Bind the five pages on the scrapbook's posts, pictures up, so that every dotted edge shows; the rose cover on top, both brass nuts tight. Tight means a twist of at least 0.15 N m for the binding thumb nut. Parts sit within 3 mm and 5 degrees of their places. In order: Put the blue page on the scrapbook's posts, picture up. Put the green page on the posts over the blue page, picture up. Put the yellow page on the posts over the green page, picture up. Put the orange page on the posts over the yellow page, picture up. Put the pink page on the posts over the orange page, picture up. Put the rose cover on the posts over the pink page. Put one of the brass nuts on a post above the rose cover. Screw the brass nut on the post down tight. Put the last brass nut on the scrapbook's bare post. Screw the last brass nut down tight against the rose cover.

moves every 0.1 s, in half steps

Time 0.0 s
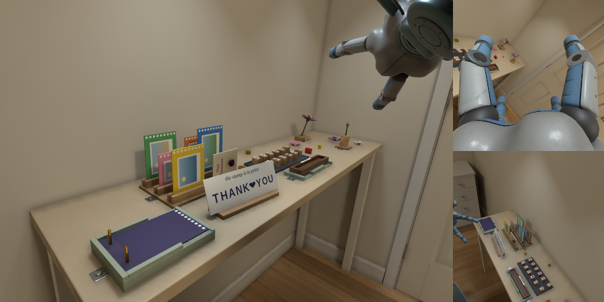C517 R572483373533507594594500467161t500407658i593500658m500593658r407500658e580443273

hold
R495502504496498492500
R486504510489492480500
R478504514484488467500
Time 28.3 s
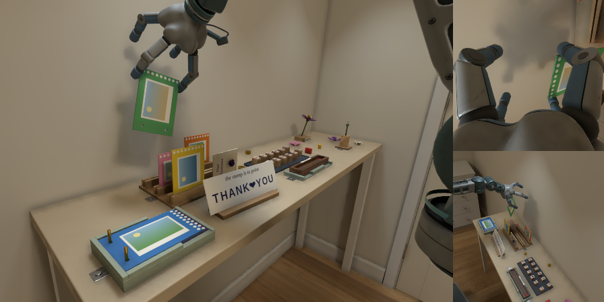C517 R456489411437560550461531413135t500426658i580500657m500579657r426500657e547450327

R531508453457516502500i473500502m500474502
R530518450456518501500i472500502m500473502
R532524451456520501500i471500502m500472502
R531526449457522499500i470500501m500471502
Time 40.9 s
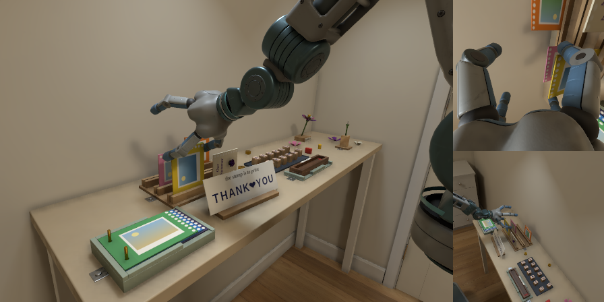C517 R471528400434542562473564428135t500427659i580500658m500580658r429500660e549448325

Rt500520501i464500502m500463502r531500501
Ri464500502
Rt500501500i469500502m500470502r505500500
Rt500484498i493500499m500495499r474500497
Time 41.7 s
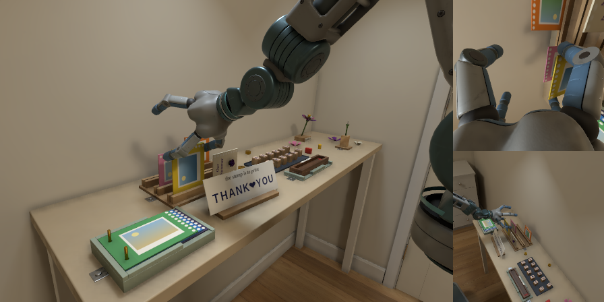C517 R471528400434542562473564428136t500426658i580500656m500581656r427500658e550448325

R499488502498500499500i487500501m500487501
R499476502i486500501m500486501e511496481
R500466500494502501500i485500502m500485502
R501460498490502503500i484500502m500484502
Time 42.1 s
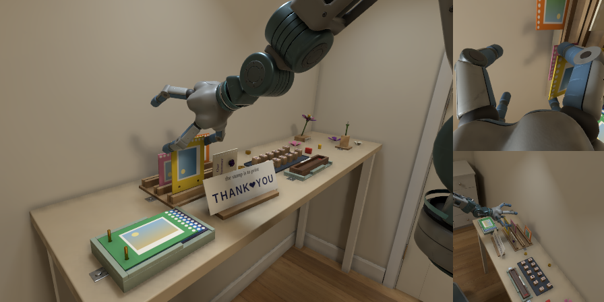C517 R471522400434544561472562426135t500426658i580500655m500580655r426500658e552447322

R501456498483504503500m500483502
R501454498478506504500i482500503m500482503
R502452494469508505500i481500503m500481503
R502456494462510505500i480500503m500480503
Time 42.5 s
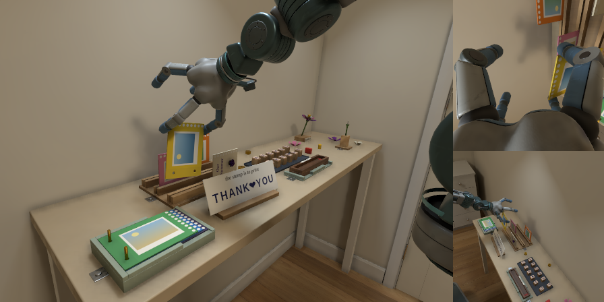C517 R471513399436553555467546418135t500426658i580500656m500580656r426500658e557445318

R503464492458514505500i479500503m500478503
R505476486455516505500m500477503
R507492480453518504500i477500503m500476503
R506504477453518501500m500476503
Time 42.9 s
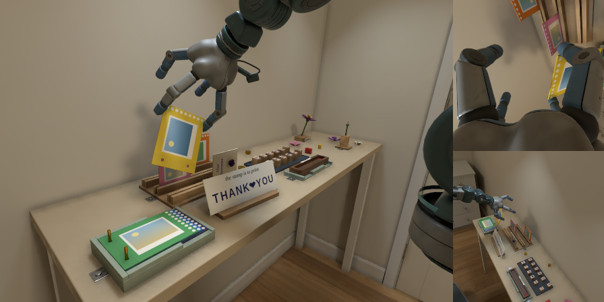C517 R473509395440567543454515412134t500426658i580500656m500579657r426500658e560444317

R507518473454520499500i475500503m500475503
R509530467455522498500i474500502m500474502
R511540464455524498500i473500502m500473502
R512546462456526496500i471500502
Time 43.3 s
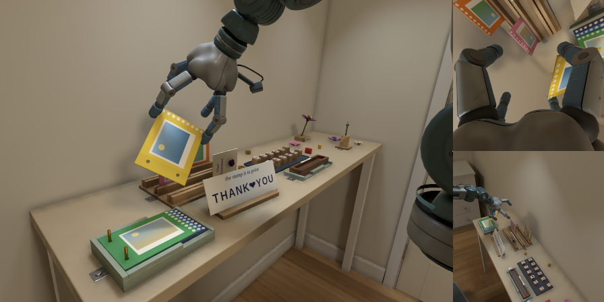C517 R475515389446579530442491419134t500426658i580500657m500579657r426500658e558445320

R512548462457526495500m500472502
R512548459459526493500i469500501m500471501
R512548462458528490500m500470501
R510548461459528488500i468500501m500469501
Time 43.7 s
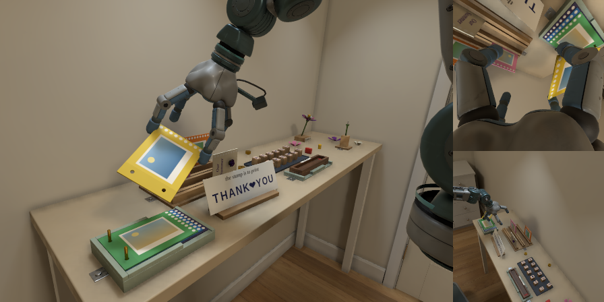C517 R478527379456589512424470442134t500426658i579500657m500579657r426500658e555446324

R509550462462528485500i467500501m500468501
R510552461462530485500i466500501m500467501
R511552464464530485500i465500501
R510552468465530483500i464500500m500466500
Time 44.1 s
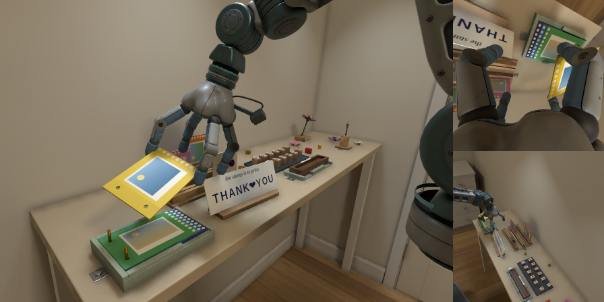C517 R480539370467594495410467470134t500426658i579500657m500579657r426500658e551448329

R508554471468530483500i463500500m500465500
R506556477471528482500i462500500m500464500
R504550481477522484500m500463500
R503544485482516487500i461500499m500462499
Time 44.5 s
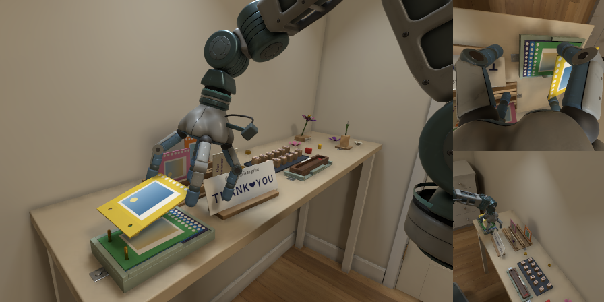C517 R482550365477596482403476493134t500426658i579500657m500579657r426500658e544452336

R502534490489512492500i460500500
R503526495493508495500i459500499m500461499
R502516497497504498500i458500499m500460499
R501508498m500459499
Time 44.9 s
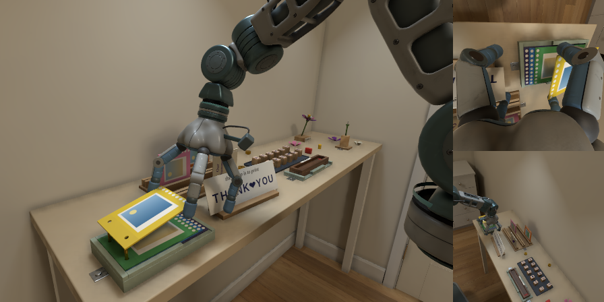C517 R482555364480596479402479500134t500426658i579500657m500579657r426500658e542455339

Ri457500498m500459498
Ri456500498m500458498
Ri455500498
Rm500457498
R500500500i454500498
R498506499m500456498
R497514498499498502500i453500498
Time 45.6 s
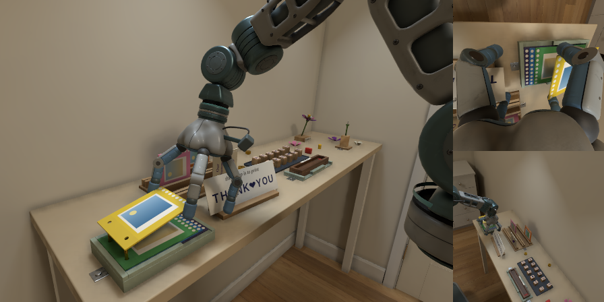C517 R482556364479596479402479500134t500426658i579500657m500579657r426500658e541455340

R497514498m500455498
R498510499499500502500i452500498
R500506500m500454498
R500506500i451500497
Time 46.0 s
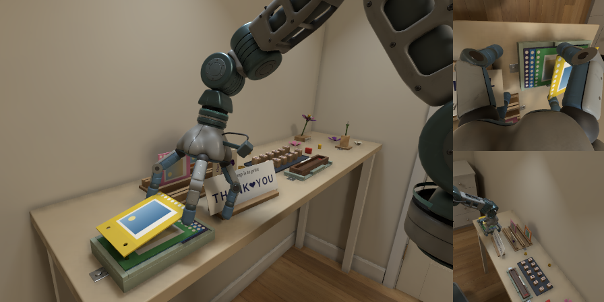C517 R481558363479595478402478499134t500426658i579500657m500579657r426500658e541456341

R502504501
R503502500i450500497m500453498
R499502502m500452497
hold
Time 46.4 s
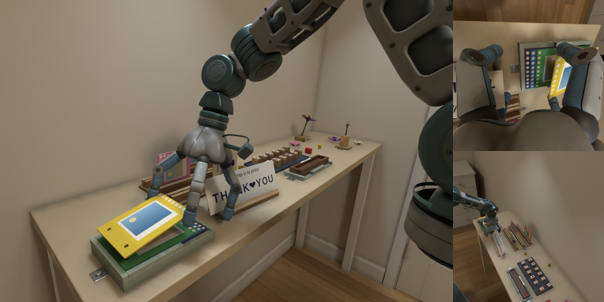C517 R482559363479595478402478499134t500426658i579500657m500579657r426500658e540456341

R499502502
R500504500m500451497
R501506498
R501506498m500450497
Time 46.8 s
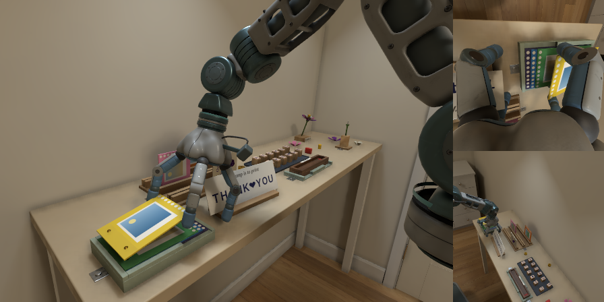C517 R481560363479595478402478499134t500426658i579500657m500579657r426500658e540457341

R500504500501500498500
R500504500
hold
R501502498
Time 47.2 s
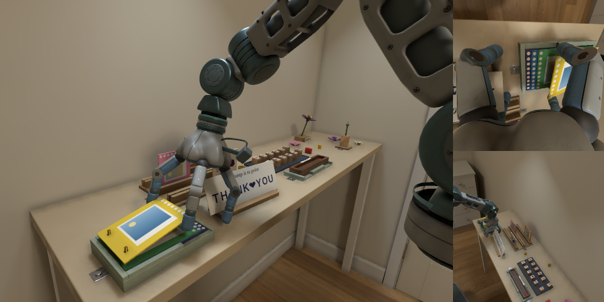C517 R481561363479595478402479499134t500426658i579500657m500579657r426500658e540457341

hold
R499500502
R499500502502500497500
R500500500
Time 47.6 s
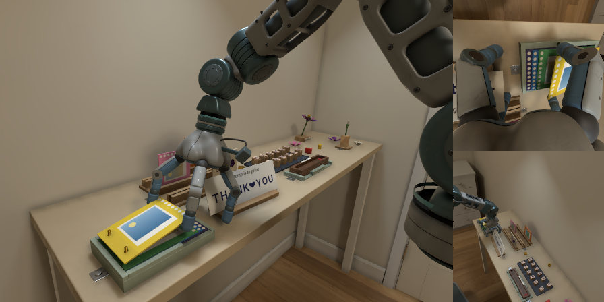C517 R481561363481596479402480499134t500426658i579500657m500579657r426500658e539457341

R500498497504500498500
hold
R500500500500500500500
hold
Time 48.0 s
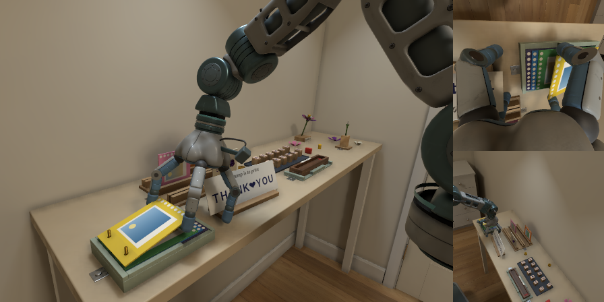C517 R481561363481596480402480499134t500426658i579500657m500579657r426500658e539457340

hold
hold
R500498500505500496500t500487500i461500504m500461504r487500500
R500498500509500491500t500481500i471500510m500471510r480500500
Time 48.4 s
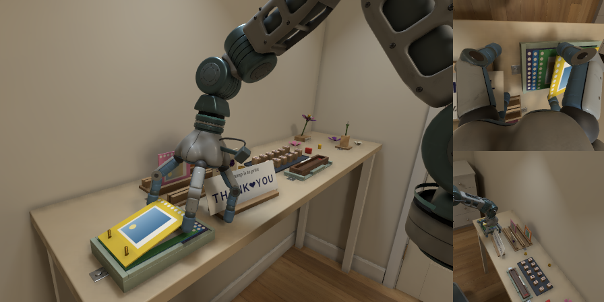C517 R482561363483597482402482498142t500419658i579500658m500579658r420500658e539456339

R498498499514500488500i475500510m500475510
R500498500515500486500t500492499i477500508m500478508r491500499
R498496496518500485500i479500505m500480505
R497498498518500485500i482500504m500482504
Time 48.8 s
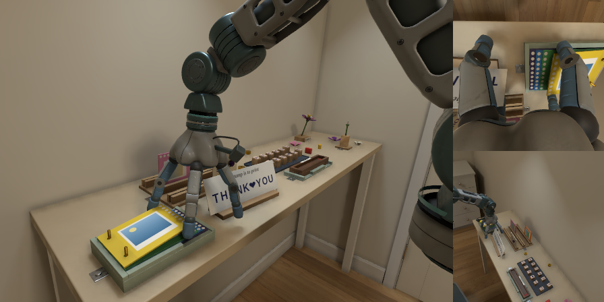C517 R482560364491599491400491497155t500407658i581500663m500581663r407500658e536456334

R497498498515500486500i484500504m500485503
R497500498511500488500i487500503m500487502
R498500496507500493500i489500502m500490502
R498500499i491500501m500493501
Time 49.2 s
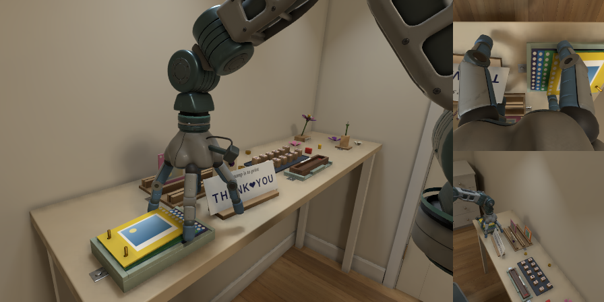C517 R482560364500600500400500497156t500406657i582500663m500581663r407500657e533457330

R500500500i494500501m500495501
R502500501i496500500m500497500
R502500501i498500500m500499499
R502500504i500500499m500501499
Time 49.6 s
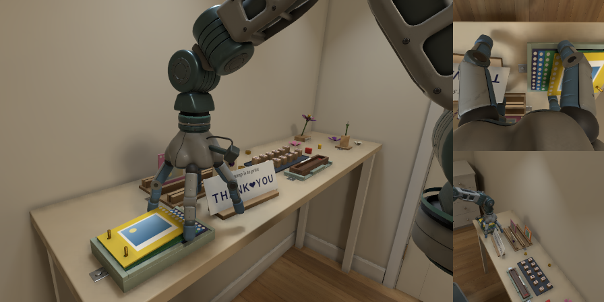C517 R483560364500600500400500497157t500406657i583500662m500583662r407500657e534456330

Ri502500499m500503498
Ri504500498m500504498
Ri505500498m500505498
Ri507500498m500507498
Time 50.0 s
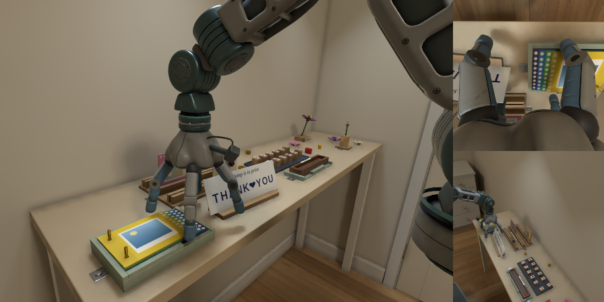C517 R483560365500600500400500497161t500406657i587500660m500588659r407500657e534457330

R500498500i507500498m500506498e499502492
R500486500500498500500
R500474500502498501500i503500499m500503499
R503464507505494503500
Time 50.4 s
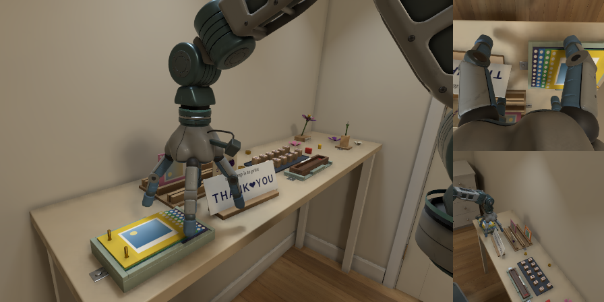C517 R483556365499600501400499496161t500406657i593500658m500593658r407500657e534456329

R502456511507488505500
R503448520510480510500
R503442531515474513500
R505442542520468514500
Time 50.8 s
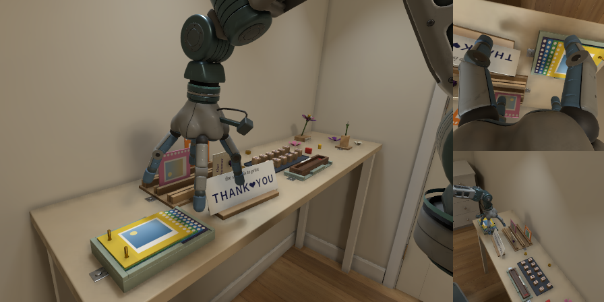C517 R483546369492599508402493482161t500406657i593500658m500594657r407500657e541451325

R503446551524462514500
R503452561528458515500
R505456569533456516500
R504462571534456514500
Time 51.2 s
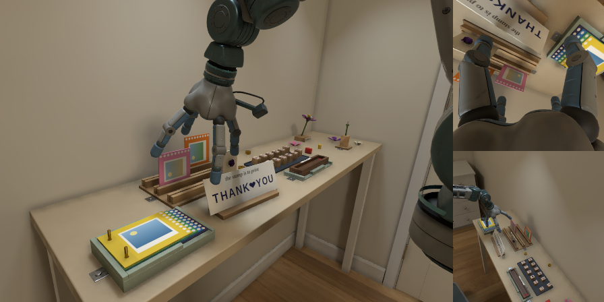C517 R483535384474593525416490447161t500406657i593500658m500594657r407500657e550447324

R504464574536458511500
R504466574539460510500
R506466575540460509500
R505466577543462508500
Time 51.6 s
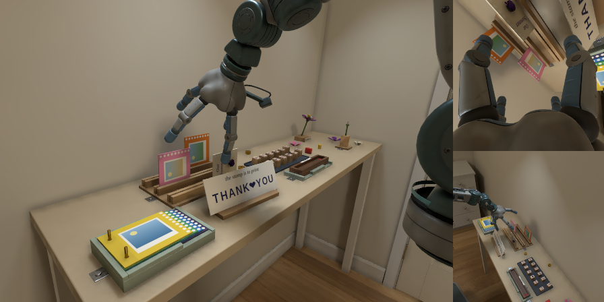C517 R484527401458582539436504423161t500406657i593500658m500594657r407500657e556445326

R505466577545464505500
R504468574547466503500
R504474571547468503500
R504482571548470502500
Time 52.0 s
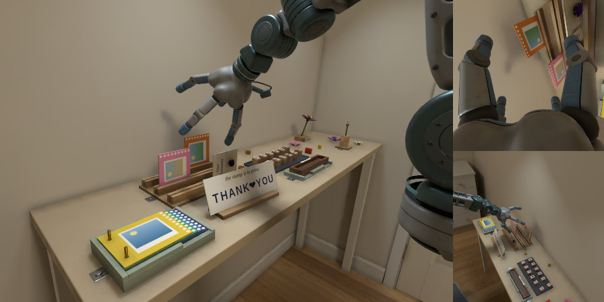C517 R484521415446567551454527415161t500406657i593500658m500594657r407500657e559445331

R502490567549474500500
R499500560544478499500
R496510554537482499500
R494518547530486499500
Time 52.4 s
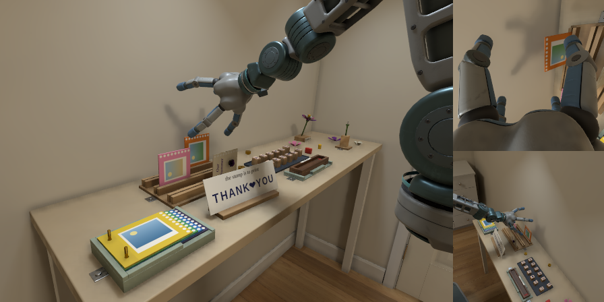C517 R484520430436548560470557423161t500406657i593500658m500594657r407500657e559447341

R492520536523490499500
R490520525516494499500
R490518518509498501500
R491512509
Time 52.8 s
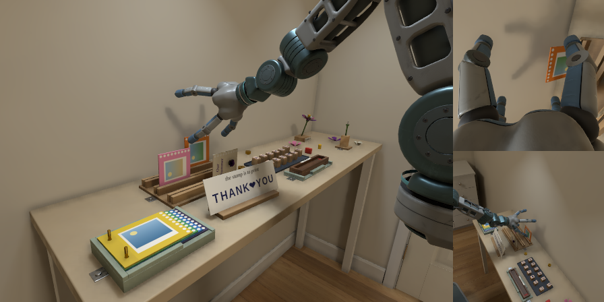C517 R482524435434542562473564428161t500406657i593500658m500594657r407500657e556450350

R496504502500500500500
hold
hold
R491508509
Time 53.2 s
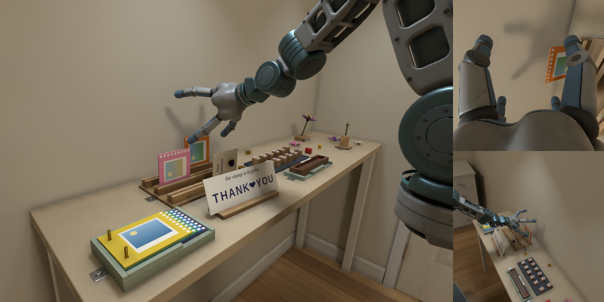C517 R481524436434542562473564428161t500406657i593500658m500594657r407500657e556451350

R482514519
R474520526
R472522526498500499500
R474520523
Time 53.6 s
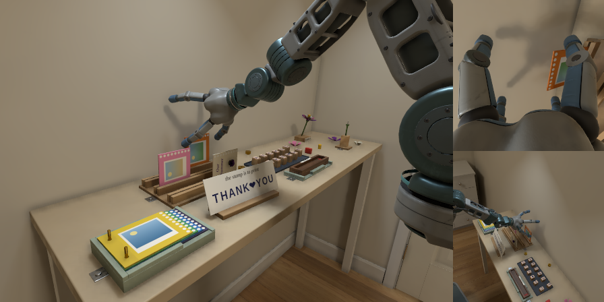C517 R475529441434543562474564428161t500406657i593500658m500594657r407500657e552454356

R479516519
R484510516
R488506511
R492504504
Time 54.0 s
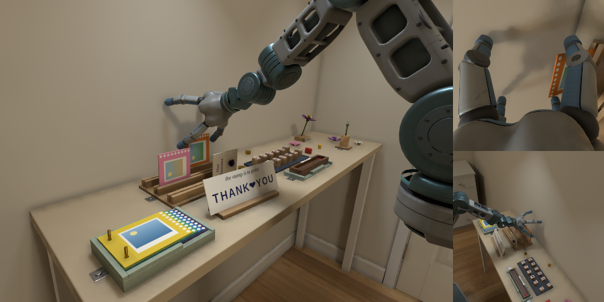C517 R472531444434543562474564428161t500406657i593500658m500594657r407500657e549458359

hold
R500500500
Rt500506500i494500500m500494500r506500500
Rt500512500i488500500m500488500r512500500
Rt500512500m500488500r512500500
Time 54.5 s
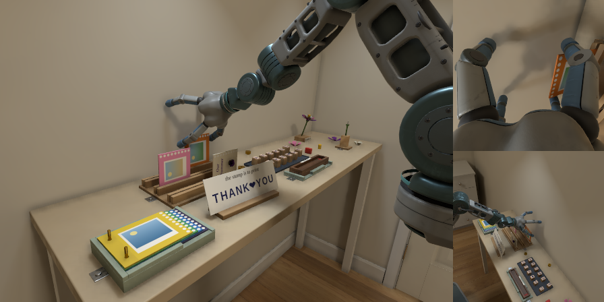C517 R472531444434543562474564428152t500415658i585500658m500586658r415500658e549458359

Rt500511500i490500500m500489500r511500500
Rt500504500m500494500r504500500
Rt500504500i503500500m500502500r504500500
Rt500501500i499500500m500499500r501500500
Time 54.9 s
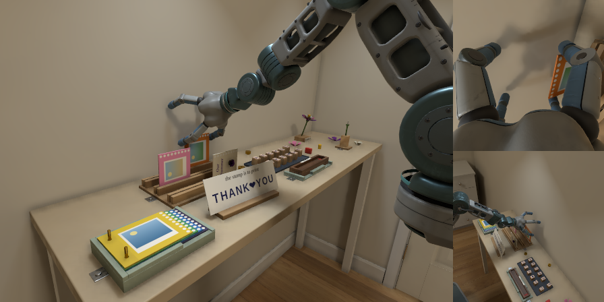C517 R472531444434543562474564428142t500423658i584500657m500583657r422500658e549458359

Rt500506501i490500502m500489502r509500501
Rt500513501i475500503m500475503r521500502
Rt500522500i463500501m500462501r534500500
Rt500519500i462500501m500462501r530500499
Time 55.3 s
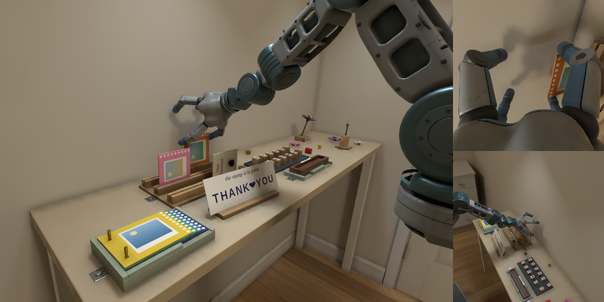C517 R472531444434543562474564428121t500440658i580500658m500579658r446500659e549458359

Rt500490499i494500500m500495500r486500498
Ri494500499m500494499
Ri492500499m500493500
Ri490500500m500490500
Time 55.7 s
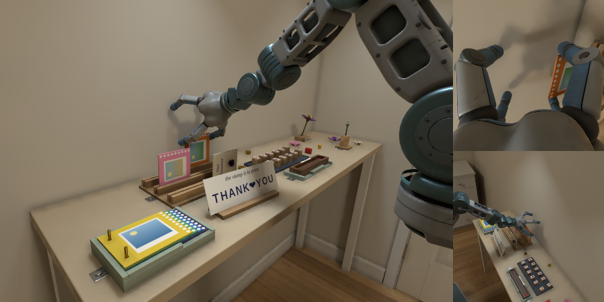C517 R472531444434543562474564428136t500426658i581500656m500581656r428500658e549458359

Ri489500501m500489501
Ri488500502m500488502
Ri487500502m500487502
Ri486500502m500486502
Ri484500502m500485502
Ri483500502m500483502
R500498500i482500502m500482502
R500488500i481500503m500481503
R500476500i480500503m500480503
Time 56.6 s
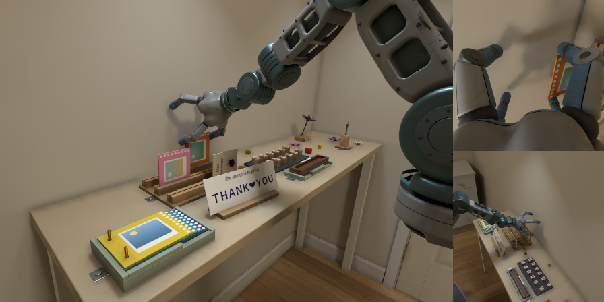C517 R472530444434543562474564428136t500426658i580500656m500580656r426500658e549458359

R501462498i480500503m500479503
R500450497497502500500i479500503m500478503e508486471
R500436493493502500500i478500502m500477502e511480464
R499424487490502500500i476500502m500476502
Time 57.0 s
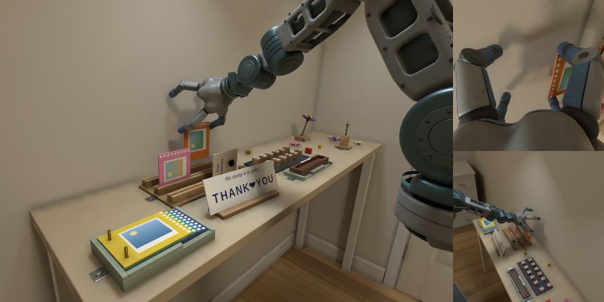C517 R472520443434544561473562426135t500426658i580500657m500580657r426500658e551454354

R502414487486504502500i475500502m500475502
R503412482483504503500i474500502m500474502
R502420472480506503500i473500502m500473502
R504434463475508504500i472500502
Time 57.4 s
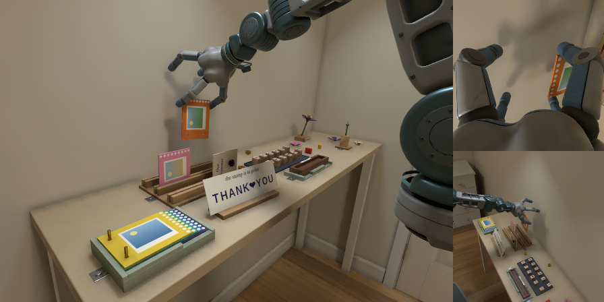C517 R473502439435550558469552420135t500426658i580500657m500579657r426500658e556449346

R503458453469510503500i471500502m500472502
R504480446466512503500i470500502m500471502
R505504437463514504500i469500501m500470501
R505526430459516503500i468500501m500469501
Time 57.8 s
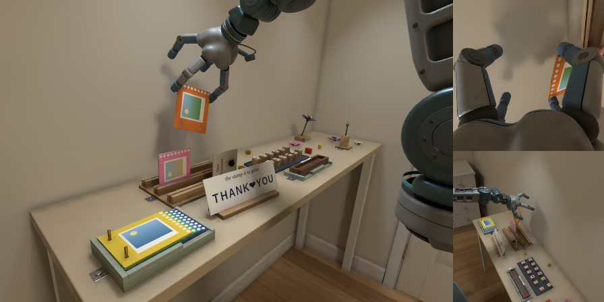C517 R474497427439561550460530413135t500426658i579500657m500579657r426500658e558447339

R506538426457518502500m500468501
R507544424457520499500i467500501m500467501
R507546424457520499500i466500501m500466501
R507548424458522497500i465500501m500465501
